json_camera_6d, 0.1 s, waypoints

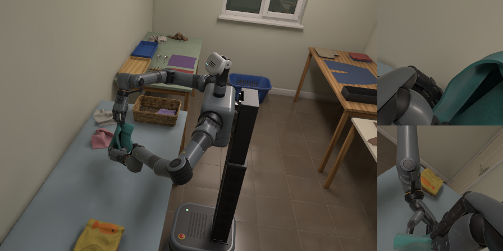R -353 -23 1638, -9 81 58, -19 55 -81, 0, tips 16 40 123, 24 51 125, 6 52 125, -13 47 121. L -388 123 1699, -10 -27 96, 99 3 11, 28, tips 17 -24 124, 26 -69 125, 6 -69 125, -15 -69 121. Base. Camera 2098, 9 -82 -57
{"right": {"position": [-0.353, -0.023, 1.638], "rotation": [0.978, 0.183, -0.101, -0.187, 0.555, -0.811], "gripper": 0.000, "thumb": [0.016, 0.040, 0.123], "index": [0.024, 0.051, 0.125], "middle": [0.006, 0.052, 0.125], "ring": [-0.013, 0.047, 0.121]}, "left": {"position": [-0.388, 0.123, 1.699], "rotation": [0.059, -0.962, -0.266, 0.994, 0.031, 0.109], "gripper": 0.028, "thumb": [0.017, -0.024, 0.124], "index": [0.026, -0.069, 0.125], "middle": [0.006, -0.069, 0.125], "ring": [-0.015, -0.069, 0.121]}, "base": [0.000, 0.000, 0.000]}

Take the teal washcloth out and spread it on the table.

{"right": {"position": [-0.354, -0.023, 1.639], "rotation": [0.977, 0.178, -0.114, -0.195, 0.554, -0.809], "gripper": 0.000, "thumb": [0.021, 0.068, 0.110], "index": [0.022, 0.032, 0.116], "middle": [0.006, 0.043, 0.120], "ring": [-0.012, 0.047, 0.121]}, "left": {"position": [-0.388, 0.123, 1.699], "rotation": [0.050, -0.963, -0.265, 0.994, 0.023, 0.103], "gripper": 0.028, "thumb": [0.017, -0.024, 0.124], "index": [0.025, -0.069, 0.125], "middle": [0.006, -0.069, 0.125], "ring": [-0.014, -0.069, 0.121]}, "base": [0.000, 0.000, 0.000]}
